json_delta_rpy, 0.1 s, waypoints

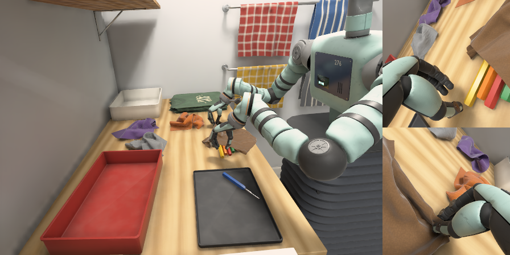R 460 -277 805, 0 5 -100, 100 -5 0, 0, tips 14 32 106, 18 44 106, 6 44 106. L 478 0 835, 0 0 -100, -89 45 0, 22, tips 13 -22 105, 17 -56 105, 3 -56 105. Base. Camera 619 715 1258, -4 -90 -43, -100 6 -5

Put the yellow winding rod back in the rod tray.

{"right": {"position": {"x": 0.2, "y": 0.1, "z": 0.2}, "rotation": {"roll": 0.4, "pitch": -0.3, "yaw": 0.1}, "thumb": {"thumb_x": 3.8, "thumb_y": 35.6, "thumb_z": -18.9}, "index": {"index_x": -2.5, "index_y": -23.1, "index_z": -12.2}, "middle": {"middle_x": -2.2, "middle_y": -12.0, "middle_z": -7.0}}, "left": {"position": {"x": 0.0, "y": -6.6, "z": -1.5}, "rotation": {"roll": 0.0, "pitch": 0.1, "yaw": 5.0}, "thumb": {"thumb_x": 0.0, "thumb_y": 0.6, "thumb_z": -0.8}, "index": {"index_x": 0.0, "index_y": 0.1, "index_z": 0.0}}, "base": {"forward": 0.1, "left": 0.0, "turn_left": 0.0}}
